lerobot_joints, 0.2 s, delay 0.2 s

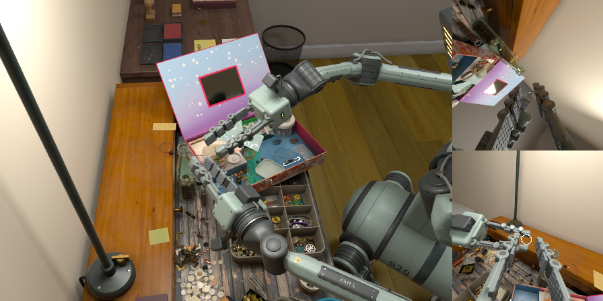R joints 87 -18 -63 75 -124 44 29, 498 442 249, 28 92 -26, 94 -32 -12, 36. L joints 56 123 -62 114 22 27 51, 498 491 218, 94 -34 -8, 34 80 50, 26. Torso joints 179. Camera 141 878 856, 41 -53 -75, -78 -62 1
{"right_j1.pos": 86.8, "right_j2.pos": -17.8, "right_j3.pos": -63.1, "right_j4.pos": 75.0, "right_j5.pos": -124.4, "right_j6.pos": 44.1, "right_j7.pos": 28.5, "right_grip.pos": 31, "left_j1.pos": 56.3, "left_j2.pos": 123.2, "left_j3.pos": -62.4, "left_j4.pos": 113.5, "left_j5.pos": 21.8, "left_j6.pos": 26.6, "left_j7.pos": 50.7, "left_grip.pos": 23, "t1.pos": 178.6}

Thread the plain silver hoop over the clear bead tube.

{"right_j1.pos": 89.5, "right_j2.pos": -18.9, "right_j3.pos": -65.2, "right_j4.pos": 71.3, "right_j5.pos": -122.2, "right_j6.pos": 41.2, "right_j7.pos": 29.0, "right_grip.pos": 31, "left_j1.pos": 56.0, "left_j2.pos": 123.3, "left_j3.pos": -61.9, "left_j4.pos": 113.4, "left_j5.pos": 21.7, "left_j6.pos": 26.6, "left_j7.pos": 51.0, "left_grip.pos": 15, "t1.pos": 176.1}
